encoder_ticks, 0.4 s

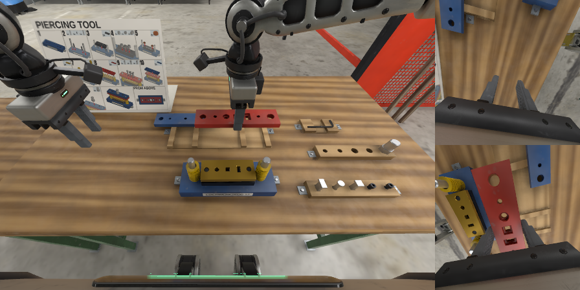R joints 114 19 -113 97 -69 74 -21, 432 -50 999, 0 -1 -100, 100 0 0, 56. L joints 116 71 -109 122 -80 90 -40, 359 291 1012, 0 0 -100, -100 -1 0, 38. Torso joints 419. Base. Head 0 52. Camera 116 0 1285, 62 0 -79, 0 -100 0
3343,2268,761,3147,1264,2891,1814,56,3365,2856,806,3433,1137,3074,1590,38,419,0,0,2048,2049,2640

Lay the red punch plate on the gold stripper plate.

3374,2245,783,3208,1284,2887,1892,45,3365,2858,806,3435,1136,3074,1590,38,419,0,0,2048,2049,2639
